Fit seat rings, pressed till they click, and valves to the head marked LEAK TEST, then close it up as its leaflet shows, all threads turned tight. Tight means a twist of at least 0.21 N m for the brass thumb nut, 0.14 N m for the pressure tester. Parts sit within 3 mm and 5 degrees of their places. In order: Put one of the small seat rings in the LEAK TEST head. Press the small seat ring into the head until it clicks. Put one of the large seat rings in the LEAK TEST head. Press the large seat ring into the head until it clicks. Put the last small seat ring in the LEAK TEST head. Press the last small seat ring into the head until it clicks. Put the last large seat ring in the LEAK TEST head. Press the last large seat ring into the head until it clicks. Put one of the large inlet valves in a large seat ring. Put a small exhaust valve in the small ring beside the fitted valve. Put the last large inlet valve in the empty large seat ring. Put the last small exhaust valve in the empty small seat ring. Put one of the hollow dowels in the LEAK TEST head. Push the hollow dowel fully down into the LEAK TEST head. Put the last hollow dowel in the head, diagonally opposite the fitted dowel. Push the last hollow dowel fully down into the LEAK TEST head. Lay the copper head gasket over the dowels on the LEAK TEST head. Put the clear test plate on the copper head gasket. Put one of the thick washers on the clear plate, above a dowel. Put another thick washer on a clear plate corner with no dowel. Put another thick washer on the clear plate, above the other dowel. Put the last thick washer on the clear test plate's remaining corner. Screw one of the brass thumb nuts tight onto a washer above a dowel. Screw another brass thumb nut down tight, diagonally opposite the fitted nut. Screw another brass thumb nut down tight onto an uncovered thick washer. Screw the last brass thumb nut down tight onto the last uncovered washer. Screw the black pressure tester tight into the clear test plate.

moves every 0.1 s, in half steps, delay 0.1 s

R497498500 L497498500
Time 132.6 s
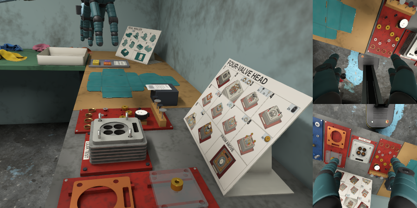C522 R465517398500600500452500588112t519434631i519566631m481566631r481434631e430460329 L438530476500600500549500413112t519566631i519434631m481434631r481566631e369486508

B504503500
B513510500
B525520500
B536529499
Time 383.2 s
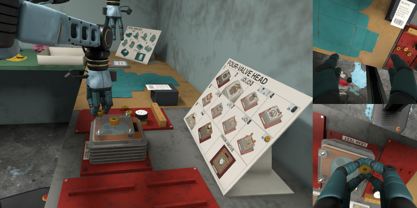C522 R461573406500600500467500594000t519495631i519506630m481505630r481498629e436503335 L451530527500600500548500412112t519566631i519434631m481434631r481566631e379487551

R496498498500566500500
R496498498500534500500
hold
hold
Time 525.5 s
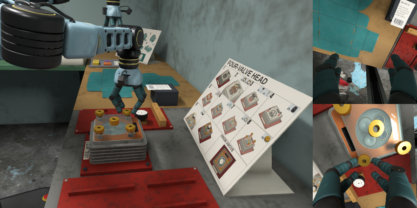C522 R482573416500600500401500512029t519477631i519523631m481523631r481477631e448513347 L451530527500600500548500412112t519566631i519434631m481434631r481566631e379487550

Rt500505500i500494500r500505500
Rt500499499i500499499m500495500r500505500
Ri500499499m500496500r500505500
Rm500496500r500505500
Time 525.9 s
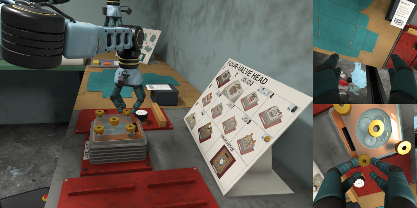C522 R482573416500600500401500512025t519478631i519520632m481518631r481483631e448513347 L451530527500600500548500412112t519566631i519434631m481434631r481566631e379487551

Rm500496500r500505500
Rt500499500m500496500r500505500
Rm500496500r500505500
Rm500496500r500505500
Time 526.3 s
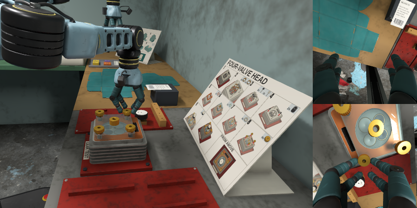C522 R482573416500600500401500512026t519477631i519520631m481513631r481488631e448513347 L451530527500600500548500412112t519566631i519434631m481434631r481566631e379487551

Rm500496500r500505500
Rm500496500r500505500
Rm500496500r500504500
Rm500495500
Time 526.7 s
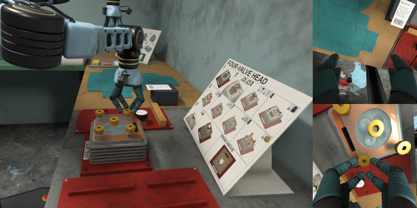C522 R482573416500600500401500512027t519477631i519520631m481509631r481494631e448513347 L451530527500600500548500412112t519566631i519434631m481434631r481566631e379487550

Rm500497500r500501500
Rt500510497i500483494m500485493r500516492
Rt500520492i500469484m500472481r500529480
Rt500527488i500460475m500464471r500538469
R500498500500502500500r500536470
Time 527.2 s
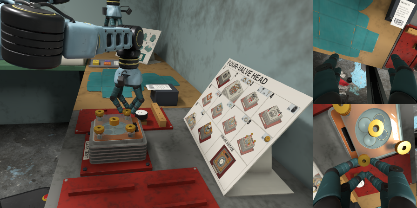C522 R482573416500600500401500512021t519480630i519517631m481506630r481496631e448513347 L451530527500600500548500412112t519566631i519434631m481434631r481566631e379487550

R501498499500516500500i500461475m500465472r500536470
R503498497500532500500
R506498494500550500500
R507498493500562500500
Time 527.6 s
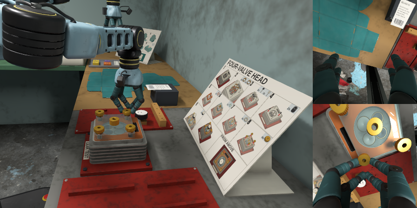C522 R482573416500600500403500523019t518481629i519516630m481505630r481496630e448513347 L451530527500600500548500413112t519566631i519434631m481434631r481566631e379487551

R509498492500570500500e503496503
R507498490500574500500e503494503
R506498489500574500500
R503498489499570499500
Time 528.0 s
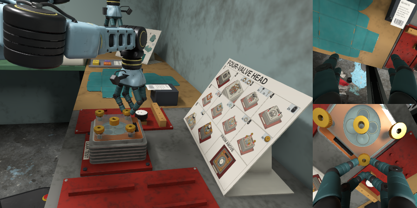C522 R485573415500600500419500559019t518481629i519516630m481505630r481496630e448512347 L451530527500600500548500412112t519566631i519434631m481434631r481566631e378487551

R500498492499550499500
hold
hold
hold
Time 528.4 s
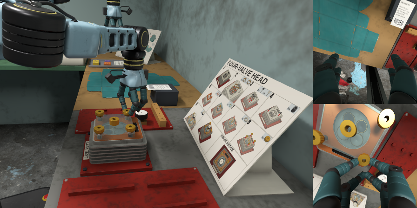C522 R486573414501600500438500579019t518481629i519516630m481505630r481496630e448512347 L451530527500600500548500412112t519566631i519434631m481434631r481566631e378487551

hold
R494498494499512501500
R496498493499524501500
R496498493499536501500
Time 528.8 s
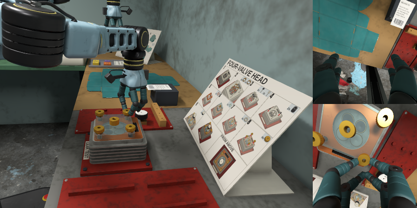C522 R486573414500600500443500582019t518481629i519516630m481505630r481496630e448512347 L451530527500600500548500412112t519566631i519434631m481434631r481566631e378487551

R496498493500538500500
R494498494500528500500
hold
hold
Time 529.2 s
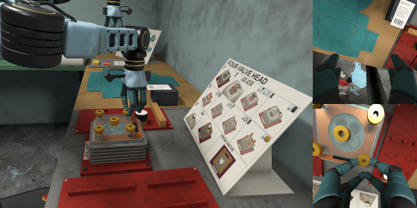C522 R486573413500600500457500591019t518481629i519516630m481505630r481496630e448512347 L451530527500600500548500412112t519566631i519434631m481434631r481566631e378487551

hold
R493498496500512500500
R494498494500524500500
R493498493500532500500
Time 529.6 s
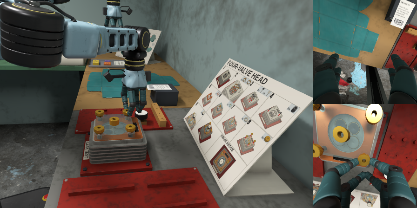C522 R486573413500600501463500593019t518481629i519516630m481505630r481496630e448512346 L451530527500600500548500412112t519566631i519434631m481434631r481566631e378487551

R493498493499532501500
R493498496499524501500
R492498497
hold
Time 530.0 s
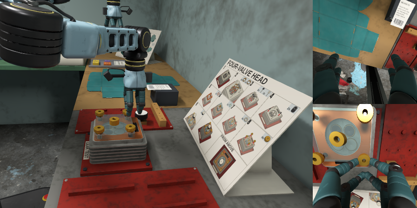C522 R487573412500600500477500597019t518481629i519516630m481505630r481496630e447512346 L451530527500600500548500412112t519566631i519434631m481434631r481566631e378487551

hold
R492498497500512500500
R492498494500524500500
R492498494500536500500
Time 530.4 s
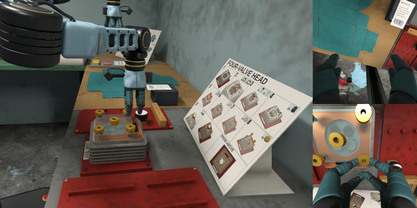C522 R487573412500600500483500599019t518481629i519516630m481505630r481496630e447512346 L451530527500600500548500412112t519566631i519434631m481434631r481566631e378487551

R492498491499544501500
R492498491499548501500
R490498493499548501500
R489498494500534500500
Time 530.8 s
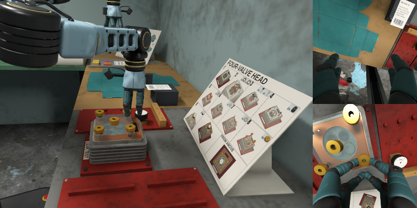C522 R487573411500600500509500600019t518481629i519516630m481505630r481496630e447511345 L451530527500600500548500412112t519566631i519434631m481434631r481566631e378487551

hold
R489498500500506500500
R490498501
hold
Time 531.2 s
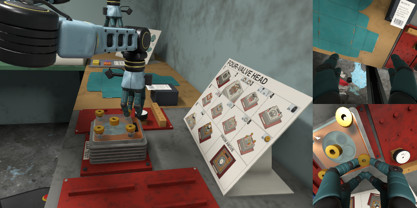C522 R487573410501600500517500598019t518481629i519516630m481505630r481496630e446511345 L451530527500600500548500412112t519566631i519434631m481434631r481566631e378487551

Rt500518492i499469483m500472480r500529479
Rt500506498i500489496m500490495r500511495
Rt500499500i500501500m500501500r500499500
Rt500497500i500503500m500503500r500497500
Rt500496500i500505500m500504500r500495500
Rt501493501i500506500m500514500r500484500
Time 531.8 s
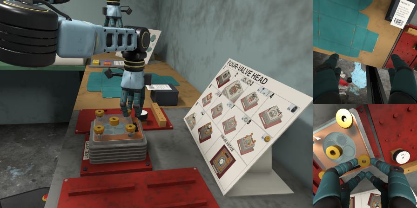C522 R486573410500600500517500598027t518477630i519520631m481509631r481493631e446511345 L451530527500600500548500412112t519566631i519434631m481434631r481566631e378487551

Rt501493501i500506500m500514500r500484500
Rt501498501i500502500
Rt500503501m500506500
Rt500505500i500498500
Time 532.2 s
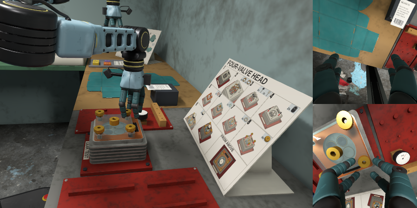C522 R486573410500600500517500599035t519473631i519524631m481522631r481478631e446511345 L451530527500600500548500412112t519566631i519434631m481434631r481566631e379487551

Rt500504500
Ri500499500
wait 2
R500498500500490500500
R499498501500476500500
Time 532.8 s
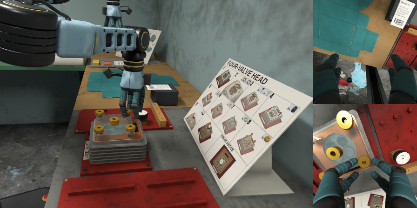C522 R486573410500600500517500599030t519477631i519523631m481523631r481477631e446511345 L451530527500600500548500412112t519566631i519434631m481434631r481566631e379487551

R498498507500448500500
R497498511500422500500
R495498515500402500500
R494498517500394500500
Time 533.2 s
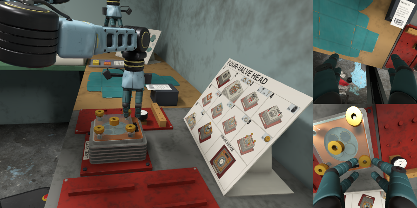C522 R486573411500600500485500599030t519477631i519523631m481523631r481477631e447512346 L451530527500600500548500412112t519566631i519434631m481434631r481566631e379487551

R491498517499392499500
R488498514499398499500
R490498510500428500500
R491498505500462500500
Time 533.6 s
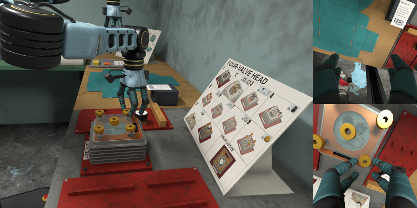C522 R485573414500600500430500572030t519477631i519523631m481523631r481477631e448513347 L451530527500600500548500412112t519566631i519434631m481434631r481566631e379487551

hold
hold
R497498500500500500500
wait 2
Rt500504500i500495500m500496500r500505500
hold
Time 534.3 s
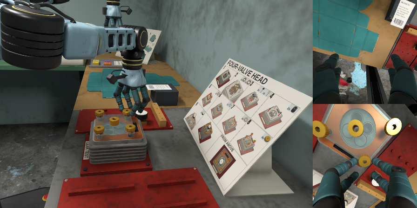C522 R485573414500600500423500564029t519477631i519523631m481522631r481478631e448513347 L451530527500600500548500412112t519566631i519434631m481434631r481566631e379487551

Rt500504500m500496500
Rt500499500i500498500m500496500r500505500
Rt500499500i500501500m500496500r500505500
Rm500496500r500505500
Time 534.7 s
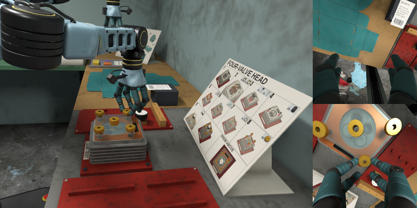C522 R485573414500600500423500564025t519479631i519520631m481517631r481484631e448513347 L451530527500600500548500412112t519566631i519434631m481434631r481566631e379487551

Rm500496500r500505500
Rm500496500r500505500
Rm500496500r500505500
Rm500496500r500505500
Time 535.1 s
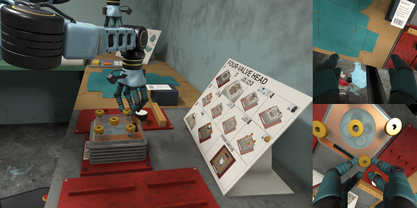C522 R485573414500600500423500564026t519479631i519521631m481513631r481489631e448513347 L451530527500600500548500412112t519566631i519434631m481434631r481566631e379487551

Rm500496500r500505500
Rm500496500r500505500
Ri500499500m500501500r500502500
Rt500511496i500483494m500486493r500514492
Rt500505500i500495500m500496500r500502500
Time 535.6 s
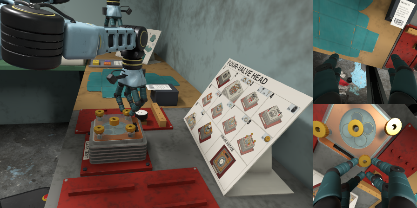C522 R485573414500600500423500564022t519481630i519519631m481508630r481496630e448513347 L451530527500600500548500412112t519566631i519434631m481434631r481566631e379487551

Rt500499500i500501500
Ri500501500
Rt500503499i500494498m500496498r500505498
R499500501t500515495i500477491m500480489r500521488
Rt500525489i500464481m500468477r500533476
R500500500500502500500t500528486i500460475m500464471r500536470
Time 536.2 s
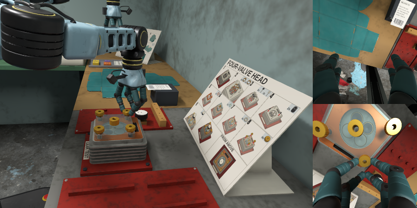C522 R485573414500600500423500564020t519482630i519518631m481506630r481496631e448513347 L451530527500600500548500412112t519566631i519434631m481434631r481566631e379487551

R500498497500514500500
R500498497500526500500t500526487m500465472e501492499
R502498496500536500500
R502498496500538500500
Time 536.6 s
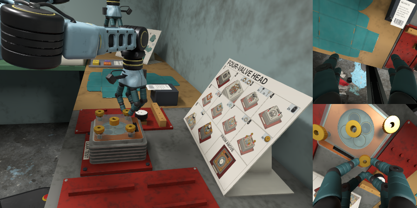C522 R485573414500600500432500573019t519482630i519518631m481506630r481497630e448512347 L451530527500600500548500412112t519566631i519434631m481434631r481566631e379487550

R500498497499528499500
hold
hold
hold
